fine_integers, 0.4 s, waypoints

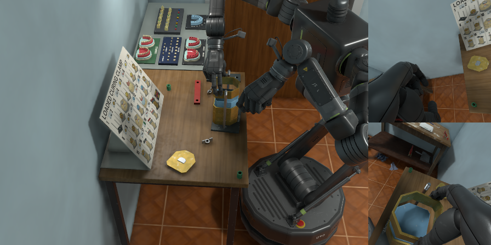R 376 -123 182, -14 15 -98, 61 79 3, 88, tips 14 -5 125, 23 97 125, 6 99 126, -10 43 56, -22 42 51. L 432 214 354, 1 0 -100, -100 0 -1, 19, tips 17 -23 107, 17 -71 108, 6 -43 74, -10 -40 66, -22 -39 59. Base. Camera 947 1007 1219, -24 -67 -70, -93 37 -3
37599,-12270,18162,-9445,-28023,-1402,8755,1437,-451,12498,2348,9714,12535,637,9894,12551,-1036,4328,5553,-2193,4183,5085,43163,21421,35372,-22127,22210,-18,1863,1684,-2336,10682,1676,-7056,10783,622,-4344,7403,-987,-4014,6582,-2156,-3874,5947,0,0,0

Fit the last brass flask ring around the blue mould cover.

37538,-12248,17065,-9470,-27998,-1414,7221,1638,3148,12597,2166,7322,12633,622,7895,12453,-1013,4276,5557,-2134,4136,5170,43138,21483,35402,-22087,22288,-52,1912,1679,-2268,10757,1666,-7024,10792,624,-4359,7316,-991,-4010,6574,-2135,-3870,5953,4,0,-1
